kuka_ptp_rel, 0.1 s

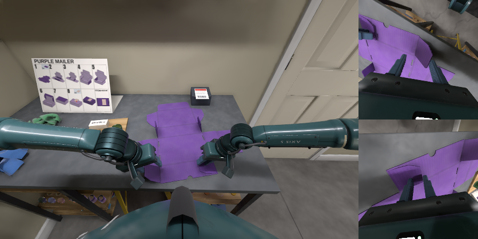R joints 84 46 -113 115 -105 42 -116, 393 -89 27, 11 43 -90, -18 90 40, 25. L joints 84 49 -107 132 -121 62 -77, 349 110 67, 22 -25 -94, -19 94 -30, 60. Torso joints 407. Base. Head 1 43. Camera 109 3 521, 73 1 -68, 2 -100 0

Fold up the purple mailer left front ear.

R: PTP_REL {A1 0.02, A2 -0.04, A3 0.01, A4 0.02, A5 -0.03, A6 0.04, A7 0.07}
R: GRIP(26.2)
L: PTP_REL {A1 -0.10, A2 0.32, A3 0.61, A4 0.37, A5 -0.27, A6 -1.28, A7 -0.08}
L: GRIP(50.2)
